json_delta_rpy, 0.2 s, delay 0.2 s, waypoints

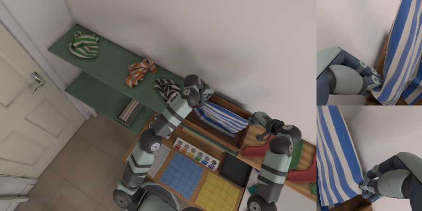R 625 -116 647, -1 8 -100, 81 59 4, 0, tips 14 44 103, 20 49 107, 3 35 102, -11 38 102. L 620 125 651, -1 -8 -100, -84 55 -3, 0, tips 16 -39 104, 18 -45 106, 3 -38 105, -10 -38 102. Base. Camera 130 147 1431, 39 17 -91, 52 -85 6

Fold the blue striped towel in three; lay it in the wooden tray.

{"right": {"position": {"x": -0.7, "y": -1.9, "z": -11.2}, "rotation": {"roll": 0.2, "pitch": -0.2, "yaw": 0.0}, "thumb": {"thumb_x": 2.8, "thumb_y": 26.2, "thumb_z": -15.5}, "index": {"index_x": -4.9, "index_y": -26.7, "index_z": -12.3}, "middle": {"middle_x": 0.7, "middle_y": -3.6, "middle_z": -2.8}, "ring": {"ring_x": 0.0, "ring_y": 0.2, "ring_z": 0.1}}, "left": {"position": {"x": -12.1, "y": -0.1, "z": -12.1}, "rotation": {"roll": -0.3, "pitch": -0.4, "yaw": 0.0}, "thumb": {"thumb_x": 1.0, "thumb_y": -29.6, "thumb_z": -17.6}, "index": {"index_x": -2.5, "index_y": 21.8, "index_z": -9.8}, "middle": {"middle_x": 1.6, "middle_y": 8.6, "middle_z": -5.7}, "ring": {"ring_x": 0.0, "ring_y": -0.1, "ring_z": 0.1}}, "base": {"forward": 0.0, "left": -0.2, "turn_left": 0.0}}
